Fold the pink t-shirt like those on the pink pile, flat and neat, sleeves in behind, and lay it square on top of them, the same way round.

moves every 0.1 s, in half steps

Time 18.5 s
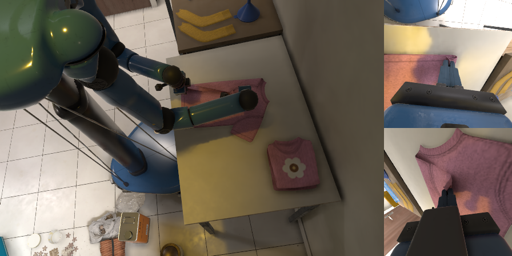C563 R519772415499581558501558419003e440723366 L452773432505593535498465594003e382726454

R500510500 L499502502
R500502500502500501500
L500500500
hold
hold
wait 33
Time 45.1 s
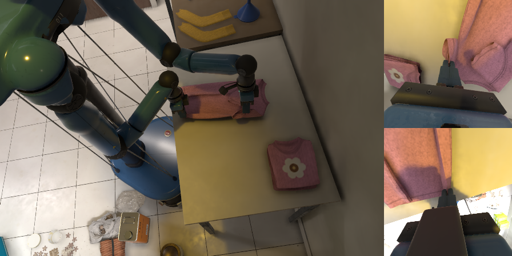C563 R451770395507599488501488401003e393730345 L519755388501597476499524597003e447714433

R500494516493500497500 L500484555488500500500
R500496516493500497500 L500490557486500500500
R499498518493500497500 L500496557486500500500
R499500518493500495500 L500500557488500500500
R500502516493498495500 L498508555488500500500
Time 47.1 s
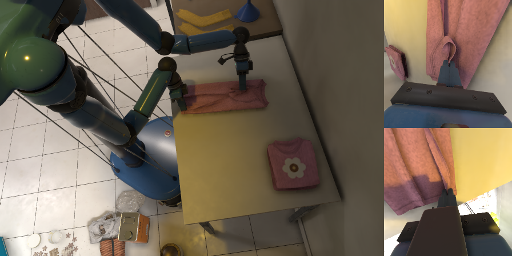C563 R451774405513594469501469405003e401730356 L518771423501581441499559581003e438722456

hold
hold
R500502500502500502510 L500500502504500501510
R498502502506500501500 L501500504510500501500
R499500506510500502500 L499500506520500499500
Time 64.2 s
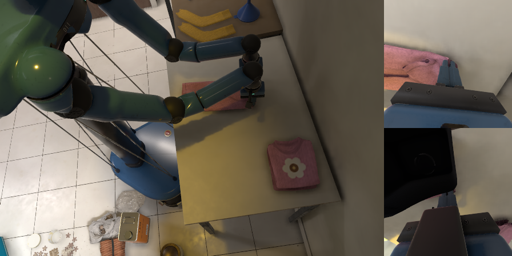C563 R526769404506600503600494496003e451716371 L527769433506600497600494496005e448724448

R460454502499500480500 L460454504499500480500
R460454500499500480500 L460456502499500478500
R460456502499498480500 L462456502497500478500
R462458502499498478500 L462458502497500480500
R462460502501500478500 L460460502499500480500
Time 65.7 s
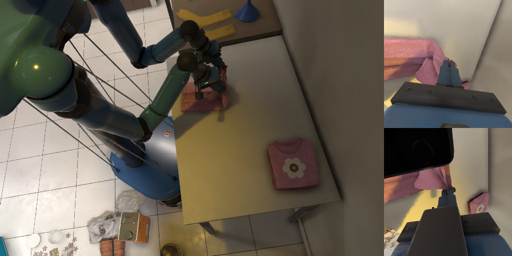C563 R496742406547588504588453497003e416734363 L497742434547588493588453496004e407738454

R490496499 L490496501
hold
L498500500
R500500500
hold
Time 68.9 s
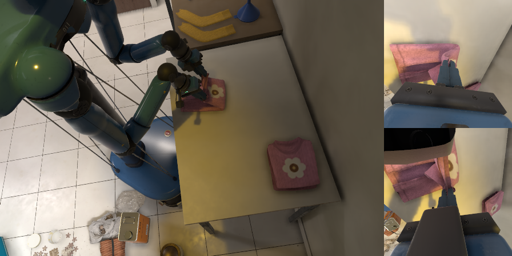C563 R475755406547588506588453496003e398738350 L476755435546588490588453496004e379735462

R462534502 L460536504498502498500
R462536502502498500500 L462536502
R462536502 L462536502
R462536502 L462536502
R464534501 L466534503
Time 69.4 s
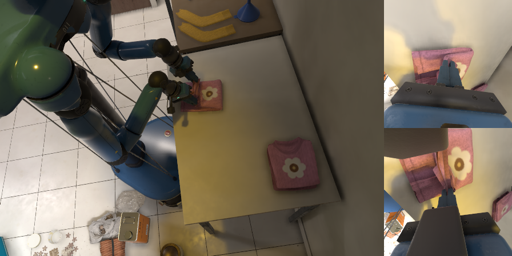C563 R465764407548588508588453496003e391737341 L466764436547588489588453496004e364730468

R468530501 L470530502498500500500
R478522501 L476524502
R484516500502498500500 L482516501
R490510499 L490508501
L496504501
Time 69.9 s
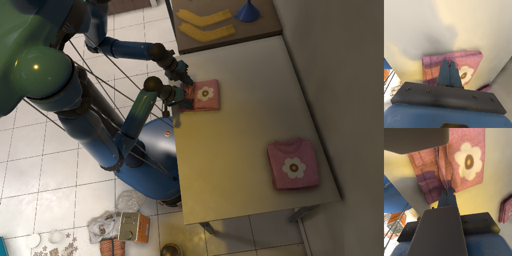C563 R458771407548588509588453497003e388737336 L459771436547588488588453496004e358726472

R500502500
hold
hold
L500500500
hold
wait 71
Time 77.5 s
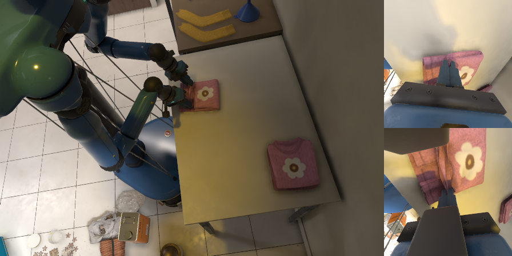C563 R458771407547588509588453497003e388737336 L459771436547588488588453496004e358726472

R498494500500500502500 L498496500500500502500
R494490501501500504500 L496490501501500504500
R492490499499500504500 L492490501501500506500
R490494499499500506500 L490494501501500506500
R490500501501500508500 L490500501501500506500
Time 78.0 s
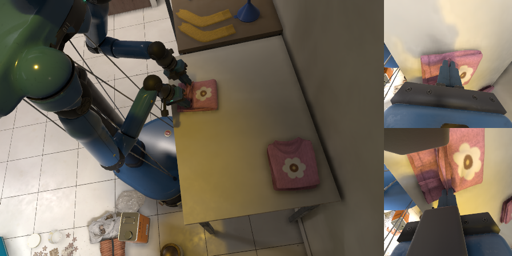C563 R456770407543590509590457497003e389737337 L457770436543590488590457496004e358726472

R492502499501500508500 L492502501501500508500
R494504499499500506500 L496504501499500506500
R496504501499500504513 L496504501499500506511
R498502500499502506500 L496502501503500508500
R498500500498502510500 L498500500505498509500
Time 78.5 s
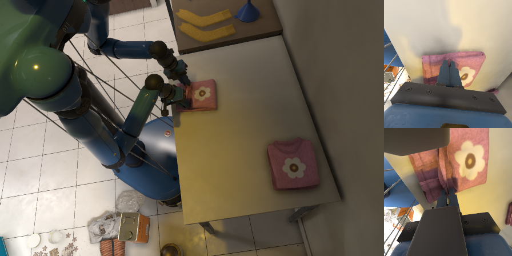C563 R455771407538592508592462496008e389737338 L456771436537592489593462496004e360727470

R494500501498500512500 L494502501504498512500
R490502499500500516500 L490504499502500516500
R486504500499502520500 L486504500503500520500
R484504500497502523500 L484502500503500522500
R480504501497500523500 L480502501505500523500
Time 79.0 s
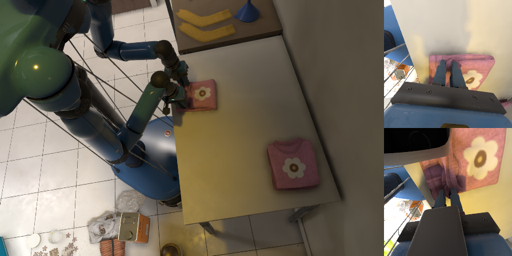C563 R451771407520598506598480496016e392738343 L453771436520598492598480496015e367731468

R478504501497500523500 L478504501505498521500
R478502501497500521500 L478504501505498519500
R478500501497500519500 L478502501505500519500
R478500501496500517500 L480500501507500517500
R480500501496500513500 L480500501506500513500
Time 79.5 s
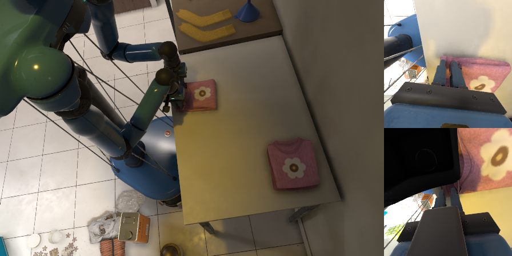C563 R445772408502600503600498496016e395738347 L447772436502600498600498496015e373733466

R486494500496500503500 L484494500502500502500
R490488501499500492508 L490488499501500490508
R496482501500502486500 L496482501500500486500
R502478500500502486520 L502476500498500486520
R506476499498500486500 L508476499498500488500
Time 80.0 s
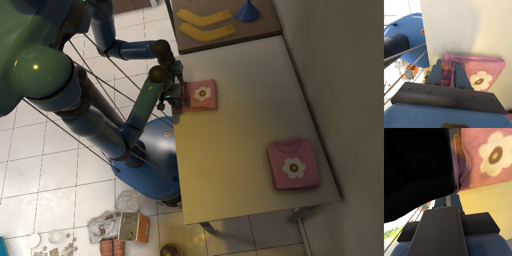C563 R444768408511599502599489496020e394738346 L445768437511599498599489496035e369731470

R510478499498500488530 L512478498500500488515
R510484501501500492500 L510484501501500490500
R508490501499500494500 L506490501499500494500
R504494499
hold
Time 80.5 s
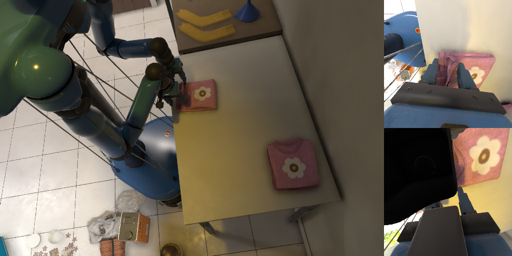C563 R446764408517598501598483496046e395738346 L447765436517598498598483496046e368731471

hold
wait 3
R500502500 L500500500
Re495484493 Le496482503
Re490474489 Le493468505
Re492468487 Le491464505
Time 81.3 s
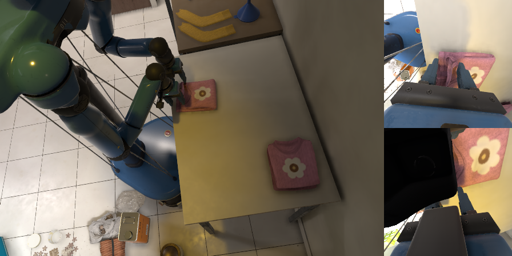C563 R446764408517599501598483496046e394735345 L447765436517599498598483496046e367727471

Re492468489 Le493466505
Re495470491 Le494466503
R500498500e495476491 Le494474503
Re495484495 L500498500
L500498500
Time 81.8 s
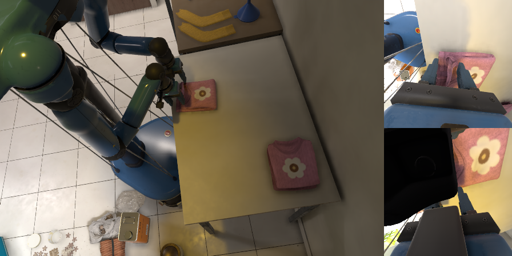C563 R446764408517599501598483496046e393728343 L447764436517598498598483496046e366720472

R500500500
hold
hold
R504498499502500500490 L504498499500500500489
R508496501500500500479 L508498499500500502479
R514496500500500502500 L514498500
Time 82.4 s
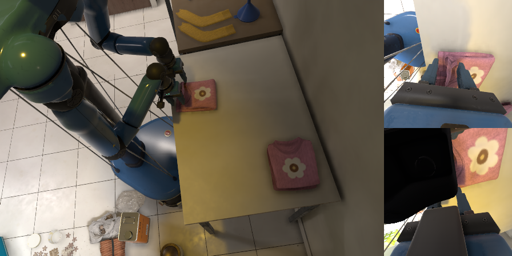C563 R447764408517599501598483496032e393727344 L448764436516599498599484496046e367720471

R520496499501500504475 L522496499501500504468
R526498500501500504500 L526496498501500506500
R529498502501500506493 L530498498501500506476
R528502500501500506500 L530502498501500508500
R528504500501500506500 L528506500499500508500
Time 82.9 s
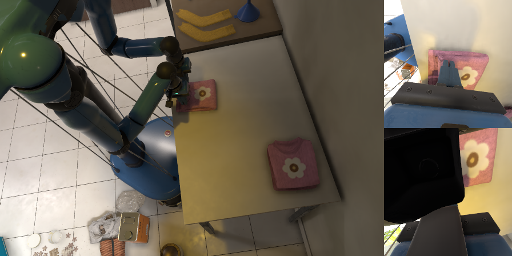C563 R455764408512599502599488496004e396728348 L456764436510599498599490496003e376724465

R524510500499498508500 L526512498499500508500
R522514499499500508500 L522516499501500508500
R516518500501500506500 L516518500501500508500
R512522500501500506500 L512522498501500508500
R508524499501500506500 L508524497501500508500
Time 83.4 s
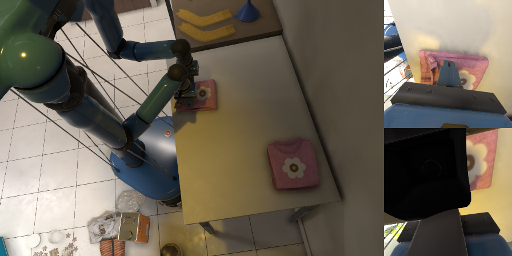C563 R460769408504600502600496496004e400727352 L461770436502600499600498496003e384726461

R504524499501500506500 L504524499499500506500
R500524500501500504500 L500522500499500506500
R498520500501500504500 L498520500501500504500
R498514500 L498514500500500502500
R498508500 L498508500500500502500
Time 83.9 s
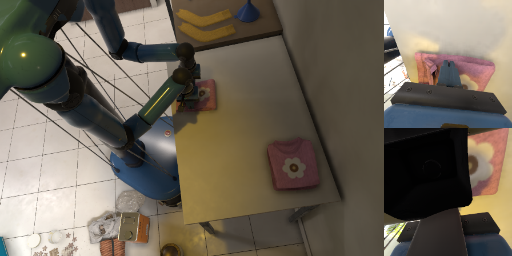C563 R460774408501600502600499496004e401727353 L461775436498600498600502496003e386726460

R498504498 L500504500
hold
hold
R500502500
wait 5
R496502501500500500508 L496502501500500500509
R494502499500500500516 L492504501500500500516
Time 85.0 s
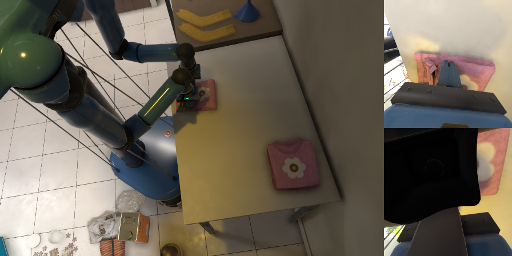C563 R459775408501600503600499496004e401727352 L461775436498600498600502496003e386727460

R492502499 L490504499
R492502501498500500523 L490502499500500498524
R492502501500500498500 L492502501
R494502501500500498516 L492502501500500498514
R496502501 L492504501
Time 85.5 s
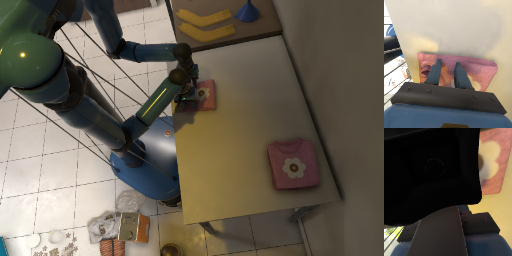C563 R457775408502600502600498496035e399728351 L459775436499600498600500496035e384726461

R496502501500500498508 L494504501500500500508
R494502501 L494504501
R492502501500500500508 L492504501502500498508
R492504501500500500500 L490502501
R492504501500500498508 L490504501500500500509
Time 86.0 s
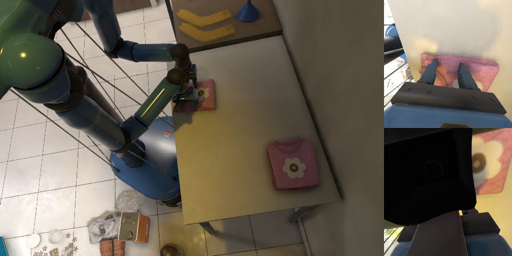C563 R456775408503600502600497496050e398728350 L457775436501600499600499496050e381725462

R492504499 L492504501500500500500
R494504499500500498509 L492504499500500498508
R494504501 L492504499
R492504501500500500508 L492504501500500500508
R492504501500500500500 L490504501500500500500
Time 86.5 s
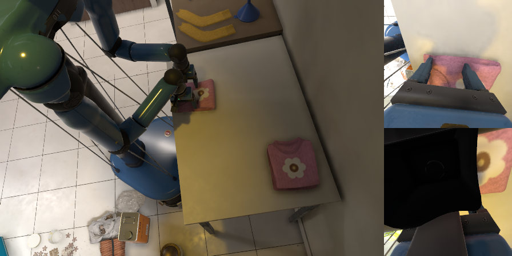C563 R454775408505600502600495496074e397728349 L455775436502600498600498496073e379725463

R494502501500500498500 L490502501500500498500
R496494499 L494494501499500496500
R496484501500500500495 L496484501499500494495
R496476501499500496500 L496476501501500492500
R494472501501500492490 L494470499501500492490
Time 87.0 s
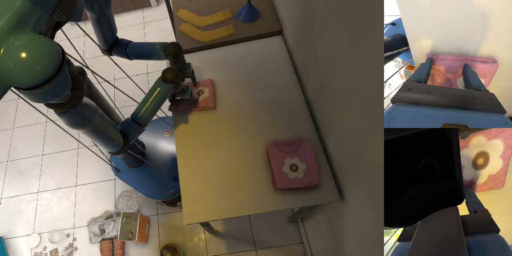C563 R453773408506600502600494496074e396728348 L454773436506600498600494496074e376724465

R490472499501500492490 L490470499499500492490
R488474500499502492483 L488476502499500492476
R488482502 L488484502499500494500
R492490501500500498500 L490490499
R496494501 L496494501
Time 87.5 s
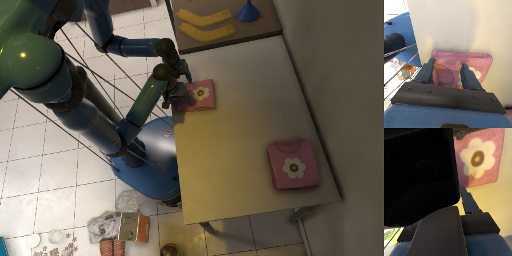C563 R450766408513599502599487496053e394728346 L451766436512599498599487496057e371722468

L500498500
hold
hold
hold
hold
R498502500500500500496 L498502500500500500493
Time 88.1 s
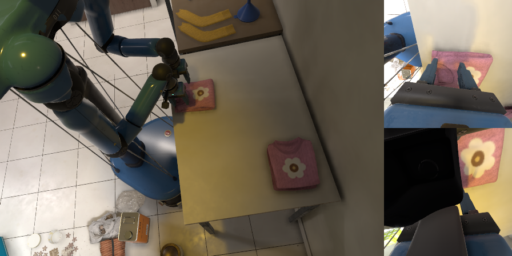C563 R450766408513599502599487496050e394728346 L451766436512599498599488496050e371722468

R498504500 L496504499
R496508499500498502500 L494506499
R495510497500496502500 L492510499500498500500
R495514497 L490516499500496502500
R494518499500496500500 L490518498500496502500
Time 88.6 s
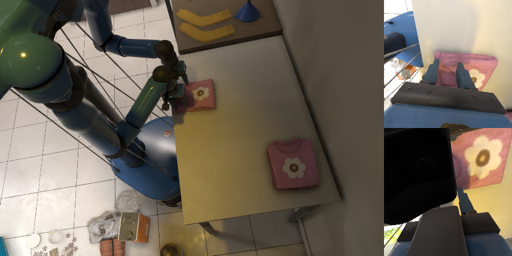C563 R449768408512599502599488498046e394728345 L449769436512599498599488498043e370721469

R494522499 L492520497500496500500
R496522499500496502500 L494524499500496500500
R498522498 L496524501
R500522498500498500500 L500520500500498500500
R500516500500498500500 L500516500
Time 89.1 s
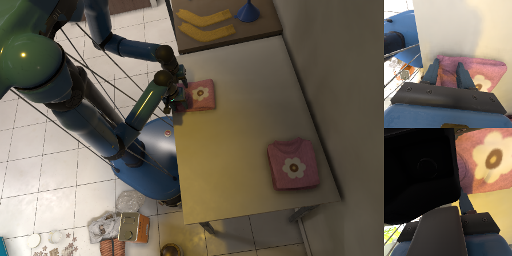C563 R448775407511599502599489501046e392727343 L448775436511599499599489501043e369721470

R500510500 L500510500500498500500
R500506500
L500506500
hold
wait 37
R504504499500500498493 L504506499500500498494
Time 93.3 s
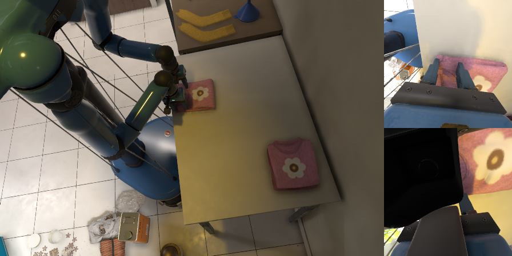C563 R448775407511599503599489501046e392727343 L447775436511599499599489501043e369721470

R506504499499500496490 L506506499499500496490
R508504499499500496500 L508506501
R510504499499500496500 L508506501501500496490
R510504499499500496492 L508506501501500494500
R508504501499500494490 L508504501501500494490
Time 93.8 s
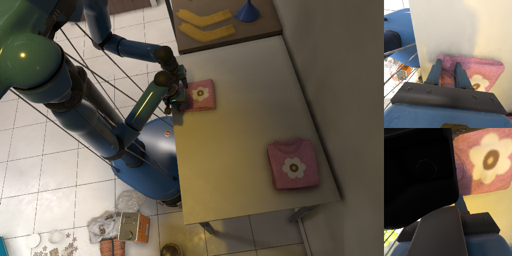C563 R449775407514599502599486502027e392727343 L449775435515599499599485501033e368721471

R506504501499500494496 L508506501501500494500
R508504499501500492491 L508506501501500492490
R508504499501500490500 L506506501501500490500
R506504499499500490495 L506506501501500490500
R508504501499500490500 L508504501501500490490
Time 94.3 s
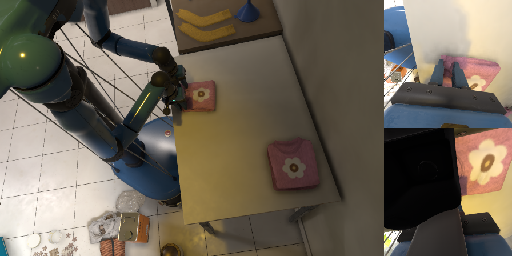C563 R451775407523597502597477502016e391727342 L450775435523597499597477501016e367720473

R508504501501500490494 L508504501499500490490
R506504499 L506504501499500494495
R504504497
L504504501
hold
hold
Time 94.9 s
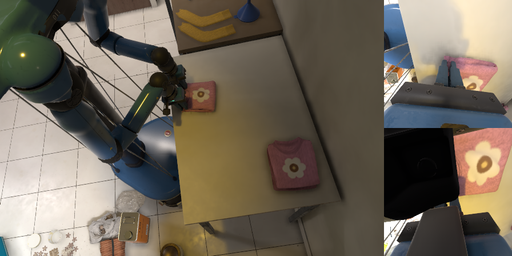C563 R452775407526596503596474502012e391727340 L451775435526597498597474501009e366719474

R502506500500500500494 L502504502500500500497
R502506500500500500494
R502504500498500500494 L502502500502500500504
hold
hold
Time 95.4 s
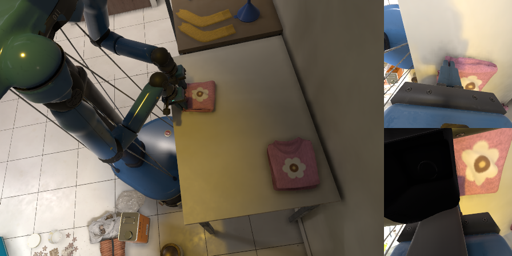C563 R452775407527596503596473502010e391727341 L451775435526596499596474501003e366719474

hold
L502504502500500500495
hold
hold
hold
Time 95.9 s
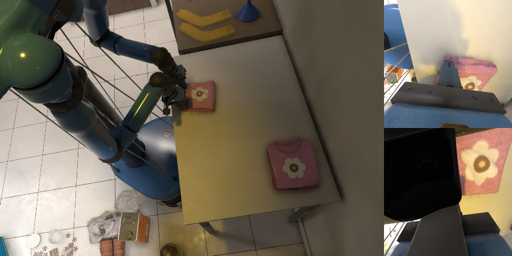C563 R452775407527596503596473502010e391727341 L451775435527596499596473501002e366719474

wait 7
L500504500500500502510
L500504500500500502506
hold
hold
L500504502500500500504
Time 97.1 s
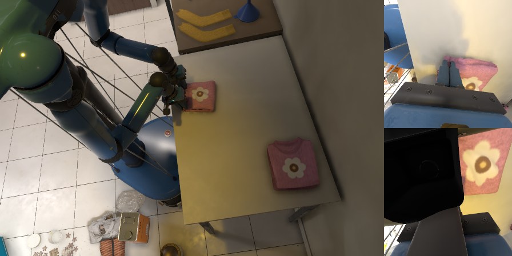C563 R452775407527596503596473502010e391727341 L451775435526597499597474501006e366719474

hold
hold
L500504502
hold
hold
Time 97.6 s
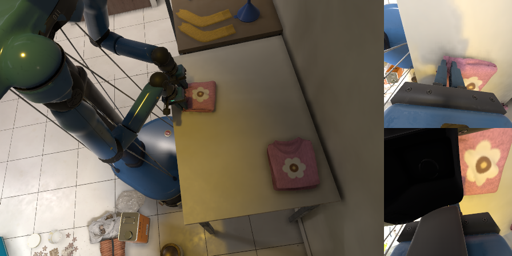C563 R452775407527596503596473502010e391727341 L452775435526596498596474501012e366719474

L498504500502500502505
L496506501501500504500
L494506501501500508505
L492506501501500510500
L494508501499500510506
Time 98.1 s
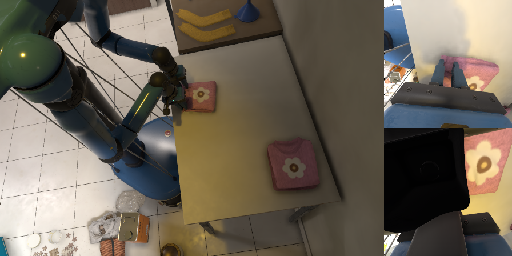C563 R452775407527596503596473502010e391727341 L451775435523597499597477501021e367720473

L492506503500500512500
L492506503501500510505
L494506501501500508500
L492506501501500508506
L492506501501500506500
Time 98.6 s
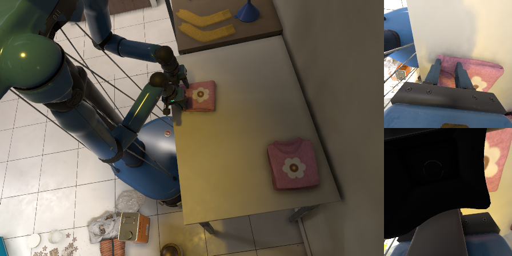C563 R452775407527596503596473502010e391727341 L449775435515599498599485502037e369721470

L492506501501500506504
L492506503
L494506503501500504500
hold
hold
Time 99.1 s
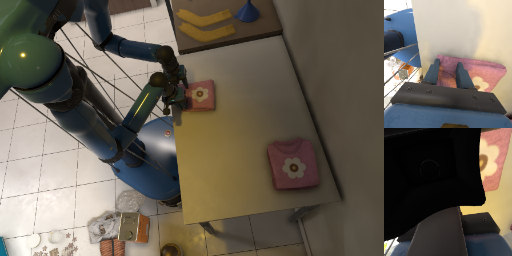C563 R452775407527596503596473502010e391727341 L448775435512599498599488502040e369721470

hold
L496496501
L496490503500502500510
L497490505501502496500
L495496505501500494500
